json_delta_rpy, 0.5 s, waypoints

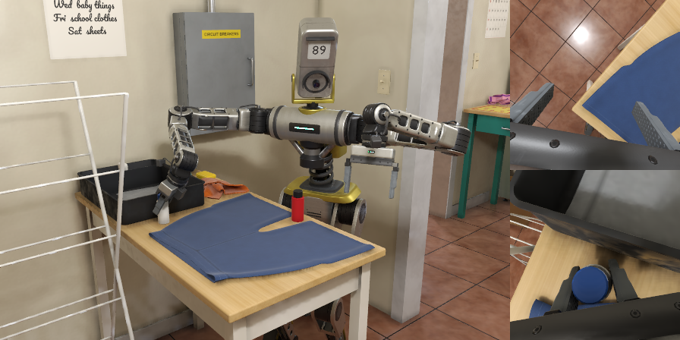R 480 -364 51, 8 -53 -85, -99 -15 0, 38. L 425 330 203, 26 2 -97, 8 -100 0, 110. Base. Camera 1662 676 631, -84 -47 -28, -49 87 -1

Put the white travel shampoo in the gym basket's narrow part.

{"right": {"position": {"x": 2.5, "y": 4.1, "z": 59.6}, "rotation": {"roll": 0.2, "pitch": 0.6, "yaw": -0.4}, "grip": 0.31}, "base": {"forward": 0.1, "left": 0.1, "turn_left": 0.0}}
